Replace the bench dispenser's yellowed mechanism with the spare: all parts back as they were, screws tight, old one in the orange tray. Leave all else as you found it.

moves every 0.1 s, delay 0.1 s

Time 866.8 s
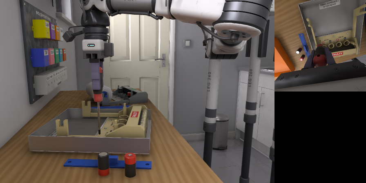C510 R474525408500600500526500597030e551481363

R500500499500559501500
R499500500501560500500e499502500
R499500499500560500500e501492501
R499500500500560500500
R499501500500560501500
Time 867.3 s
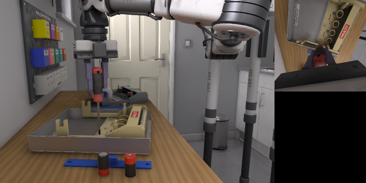C510 R474525408500600500597500526030e551481363

R499501500500560500500e498503500
R499501500500560500500e500494501
R500499501500560500500
R500500501500556500500
R499500501500537500500
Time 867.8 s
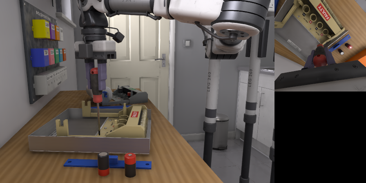C510 R474525408500600500571500429030e550482363

hold
R500499500500503500500
hold
hold
R500501501
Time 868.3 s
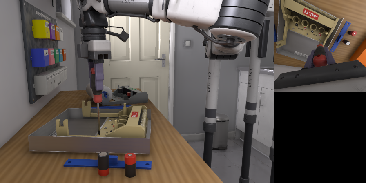C510 R474526408500600500552500415030e550483363

hold
R500504501
R500505501500498500500
R500504500500488500500
R500502499500476500500
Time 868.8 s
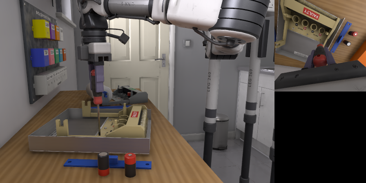C510 R473527409500600499558499418030e550484363

R501501499501460500500
R501500499500448500500
R501500500500441500500
R501500500500440499500
R501500500500440499500
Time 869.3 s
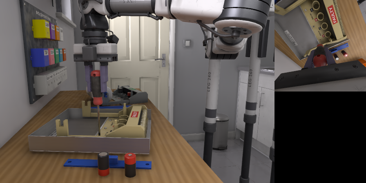C510 R474527408500600500600500492030e552478363

R501500500500439499500
R501500500500439499500
R501500500500439499500
R501500500500440499500
R501500501500440499500
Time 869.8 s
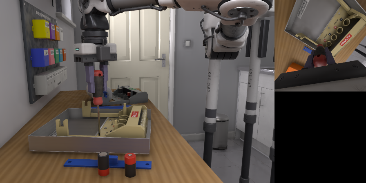C510 R474527408500600500555500583030e553470365

R501500501500439499500
R501500501499439499500e500491503
R500500501500440499500e500499500
R500500500500440499500
R500500500500439499500e498502500
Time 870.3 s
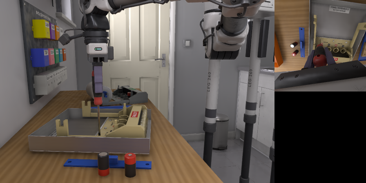C510 R474527409500600500454500589030e554465366

R500501501500439499500
R500501501500440499500e498501500
R500501500500440499500e498502500
R499501500500439499500
R499501500500439499500e498502500
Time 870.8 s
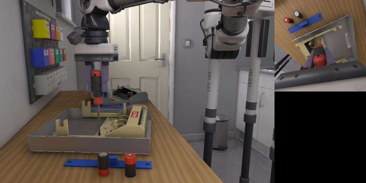C510 R474527409499600500400499503030e554465367

R499501500500439499500e498501500
R499501499500444499500
R499501499500463499500
hold
R500501500
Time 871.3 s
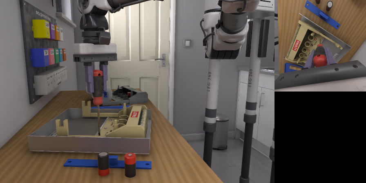C510 R474527409500600500425500434030e553463367

R500501500500500500500
hold
hold
R500495500500514500500
R501490500500530500500
R501491500500546500500e499514495
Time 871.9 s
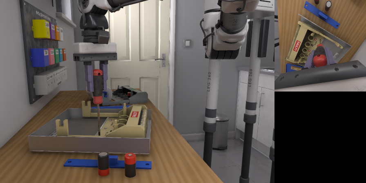C510 R474525409500600500414500449030e554464367

R501496500500556500500
R500500500500561501500
R501501500500562501500
R501501500500562500500
R501501499500562500500
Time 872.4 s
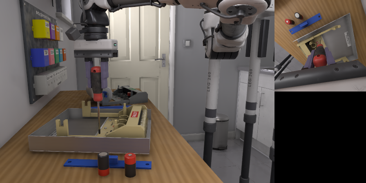C510 R474525409500600500412500548030e552473364

R500501499500562500500
R501500499501562501500e498519497
R500500500501563501500
R500501499500563500500
R500501499500562500500e497506500
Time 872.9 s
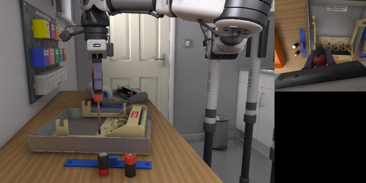C510 R475525408500600500502500600030e551481363

R499500499500562500500e501496500
R499500499500562501500
R499500500500558501500
R500501500500538500500
R500500500500516500500
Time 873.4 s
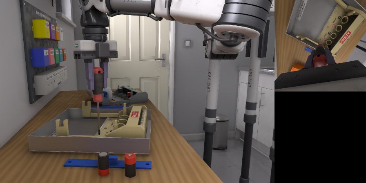C510 R474526408500600500584500555030e551483363

hold
hold
R500501500
R499502501
R499504501
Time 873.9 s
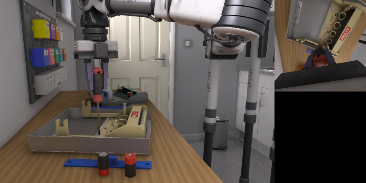C510 R474526408500600500585500553030e551483363

R500506501500498500500
R500505500500489500500
R500502500500476500500
R500501500500459500500
R501501500500447500500
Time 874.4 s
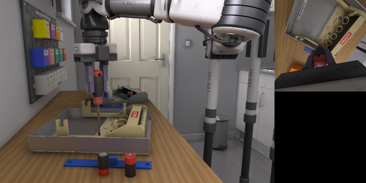C510 R474527408500600500564500577030e551482363

R501501501500441500500
R500501501500439499500
R500501501500439499500e501488502
R500501501500439499500
R500501501500439500500
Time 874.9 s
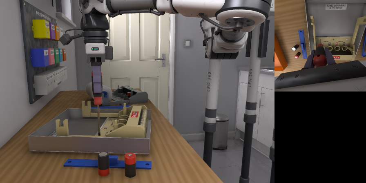C510 R474527409500600500465500594030e552475364

R499501501500439499500
R499501501500439499500
R499501501500439499500
R499501500500439500500e502485505
R499501500500439500500e502490503
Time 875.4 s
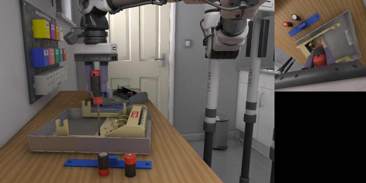C510 R474527409500600500401500514030e553466366

R499501500500438500500e500500500
R499501500500442499500
R499501500500463500500
R499501500500485500500
hold
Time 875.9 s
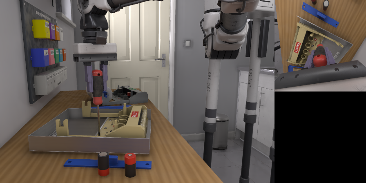C510 R474527409500600500419500442030e553463367

hold
R500494500500514500500
R500487500500530501500e500508497
R501488501501546501500
R501495501500555500500
